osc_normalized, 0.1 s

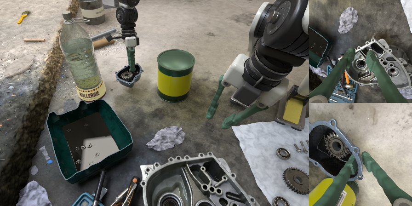R 262 -636 87, 19 17 -97, -56 -79 -25, 7. L 512 -119 307, -3 -24 -97, -4 97 -24, 26. Camera 842 -77 664, -56 -40 -72, -58 81 0

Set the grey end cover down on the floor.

[-0.043, -0.070, -0.051, -0.008, -0.003, -0.005, 1.00, 0.000, 0.000, 0.000, 0.000, 0.000, 0.000, 0.58]
